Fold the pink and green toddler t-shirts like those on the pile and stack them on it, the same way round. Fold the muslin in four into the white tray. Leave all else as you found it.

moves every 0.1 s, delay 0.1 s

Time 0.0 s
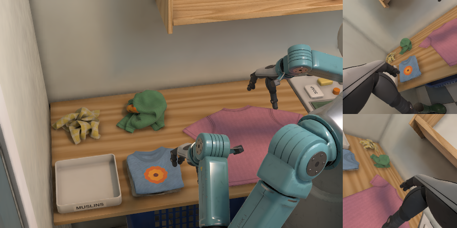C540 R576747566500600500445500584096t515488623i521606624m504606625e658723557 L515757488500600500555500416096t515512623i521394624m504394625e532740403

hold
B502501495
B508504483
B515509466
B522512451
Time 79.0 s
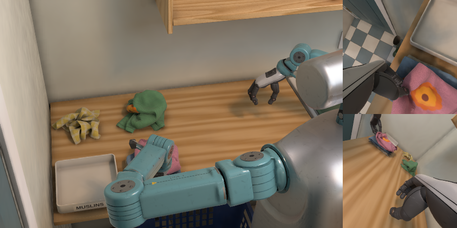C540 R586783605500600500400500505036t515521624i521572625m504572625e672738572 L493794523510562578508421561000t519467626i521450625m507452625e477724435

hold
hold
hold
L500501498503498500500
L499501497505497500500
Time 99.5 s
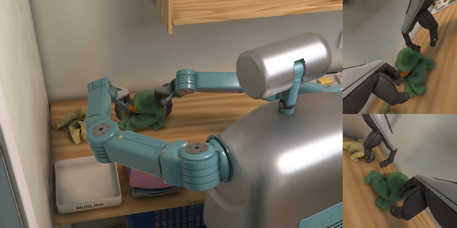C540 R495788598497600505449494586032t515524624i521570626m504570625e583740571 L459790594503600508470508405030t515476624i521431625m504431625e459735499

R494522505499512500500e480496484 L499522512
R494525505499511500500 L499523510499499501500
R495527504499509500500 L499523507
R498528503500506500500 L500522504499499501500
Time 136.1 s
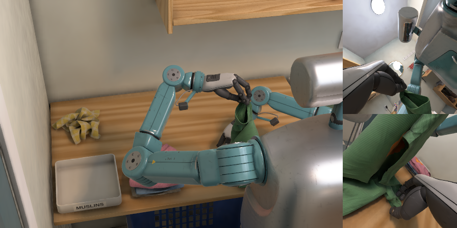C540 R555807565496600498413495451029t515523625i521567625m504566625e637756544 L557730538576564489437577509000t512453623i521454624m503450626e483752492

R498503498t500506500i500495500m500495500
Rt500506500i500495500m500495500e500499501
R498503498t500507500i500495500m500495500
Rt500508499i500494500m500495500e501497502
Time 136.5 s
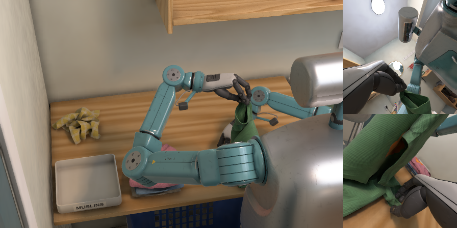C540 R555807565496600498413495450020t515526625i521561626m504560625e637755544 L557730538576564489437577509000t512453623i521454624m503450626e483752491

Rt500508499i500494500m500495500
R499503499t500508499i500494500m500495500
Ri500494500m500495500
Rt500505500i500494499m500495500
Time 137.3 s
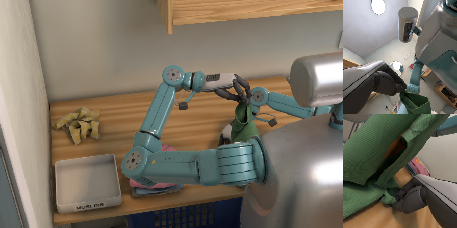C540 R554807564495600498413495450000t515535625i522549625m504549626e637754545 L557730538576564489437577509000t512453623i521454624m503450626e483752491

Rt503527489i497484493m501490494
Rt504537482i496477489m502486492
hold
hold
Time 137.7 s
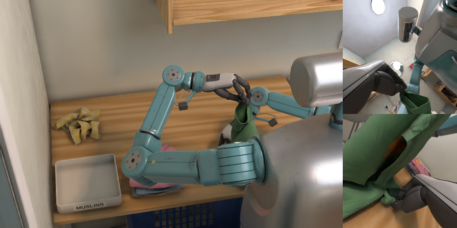C540 R554807564495600498413495450000t515537625i522547625m503548626e637754545 L557730538576564489437577509000t512453623i521454624m503450626e483752491

Rt505536482
R501500501
R503494503499501501500
R505487505499503502500i496479488
R507479506499504503500
R509475506498504503500
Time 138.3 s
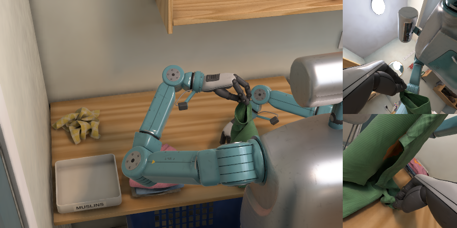C540 R555804565494600497412493452000t515538625i522547625m503547626e639754546 L557730538576564489437577509000t512453623i521454624m503450626e483752491

R511475507497504504500
R512475507497505505500
R513476507498505506500
R512478506498504505500
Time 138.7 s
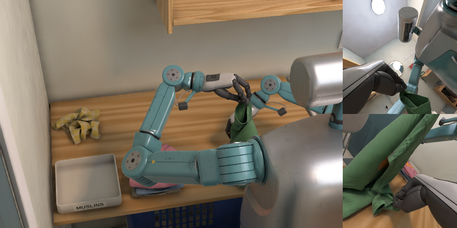C540 R559794568488599495410486458000t515539625i522548625m503547626e647754548 L557730538576564489437577509000t512453623i521454624m503450626e483752491

R511482505498503504500
R508487504498502503500
R504494502499501502500
hold
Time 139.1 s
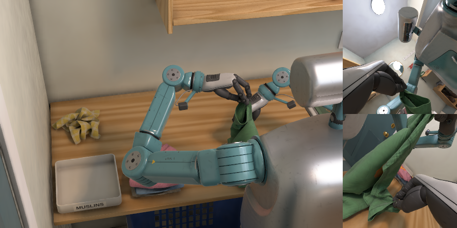C540 R564786570481598493409480463000t515539625i522548625m503547626e653753549 L557730538576564489437577509000t512453623i521454624m503450626e483752491

hold
hold
hold
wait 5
R502499501 L499499501
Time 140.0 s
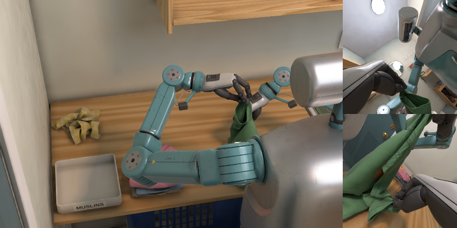C540 R564785570480598493409479463000t515539625i522548625m503547626e653754549 L557730538576564489437577509000t512453623i521454624m503450626e483752491

R504497502499501501500 L497498501500499500500
R507493503499502502500e511498502 L495497503500497500500
R511490504499503503500 L493496504500496500500
R515486506499503505500 L491494506500495500500
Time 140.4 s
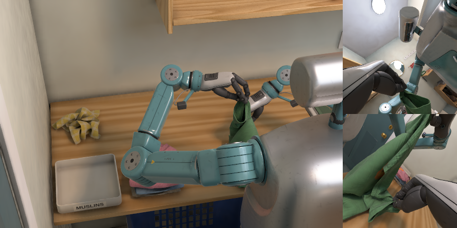C540 R566783571478597492409477465000t515539625i522548625m503547626e656753549 L555729539576564491436577507000t512453623i521454624m503450626e482752491

R518484507498504506500 L489492508500494500500
R520482508498505506500 L487491509501493500500
R521480509498505506500 L486491510501492501500
R522479508498505507500 L487492510500492501500
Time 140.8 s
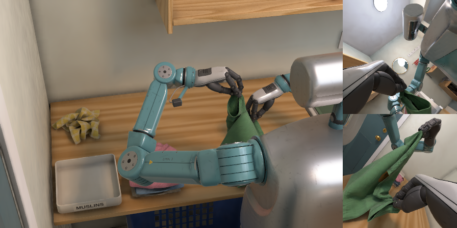C540 R573776574470595492409468472000t515539625i522548625m503548626e664754549 L550726542577564499436577502000t512453623i521454624m503450626e480750489

R522479508498505507500 L488492510500492500500
R521478508498505507500 L489492510500492500500
R521478508498505507500 L489492510500492500500
R521479508498505506500 L489492511500492500500
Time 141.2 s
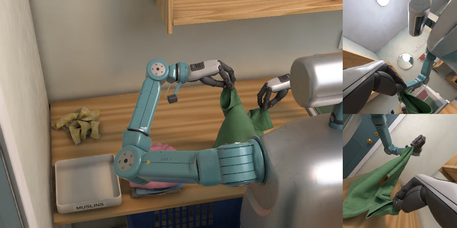C540 R582766578459591492411458480000t515539625i522548625m503548626e674754547 L545722547576565508436576494000t512453623i521454624m503450626e478747488

R521479508498505506500 L490492511500492500500
R520478508499506506500 L491492511500493500500
R520478508499506506500 L491492511500493500500
R519477507500506506500 L491492511500492500500
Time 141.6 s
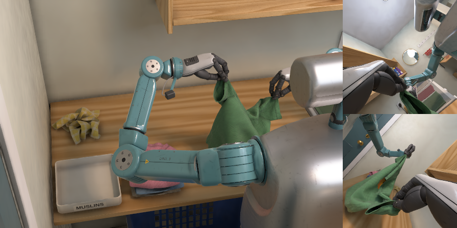C540 R591757581451587494414450488000t515539625i522548625m503548626e682753545 L541719552575565516437576487000t512453623i521454624m503450626e477745487

R519477507500506506500 L491493511500492500500
R519477507500506506500e517493495 L491493511500492500500
R519477508499506505500 L491494511501492500500
R519477507499506505500 L492495511501492500500
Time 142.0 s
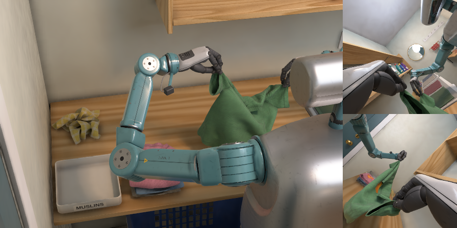C540 R598747585443582499418443496000t515539624i522548625m503548626e689752543 L537716557572565524439576479000t512453623i521454624m503450626e475743486

R519477507500506506500 L493496511500492500500
R519478507500507506500i496478488 L493496511500492500500
R519477507500507505500 L493496511500492500500
R519477507500506505500 L493496510500492499500e496494496
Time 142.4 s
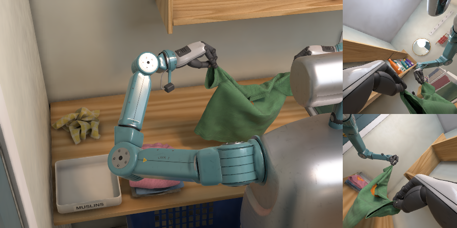C540 R606737588437577504423436504000t515539624i522548625m503548626e695749541 L534714562569565533442576473000t512453623i521454624m503450626e475741485

R519477507500506506500 L493497511500492500500
R519478506500507506500 L494498511500492500500
R520478506501507505500 L494497511500492500500
R520478506501507504500 L494497510500492500500
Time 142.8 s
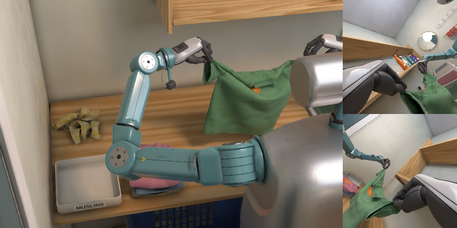C540 R614726591431572511429430511000t515539624i522548625m503548626e700747539 L531713567565564541446577466000t512453623i521454624m503450626e473739484

R520478506501507505500 L494498510500492500500
R519479506501507505500 L495499510501493500500
R517481505501507504500 L496499510501494500500
R515484504501506503500 L497499508500494500500
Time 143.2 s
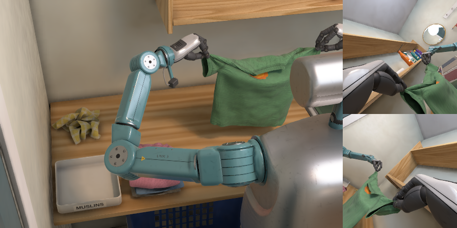C540 R623717594428567519435426517000t515539624i522548625m503548626e705745536 L528712572560564548449577461000t512453623i521454624m503450626e473738483

R512488503501504503500 L497499506500495500500
R508492502 L498500504500497500500
R504495502500502501500 L499500503
L500500502500499500500
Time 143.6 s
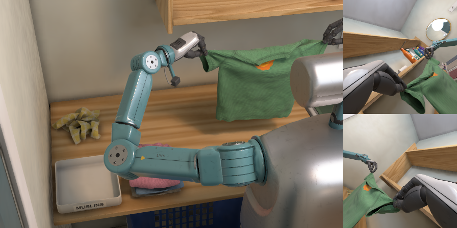C540 R627712596427564523439423519000t515540624i522548625m503548626e707744534 L527712575557564551452577458000t512453623i521454624m503450626e472737483

L500500500
R500500500
hold
hold
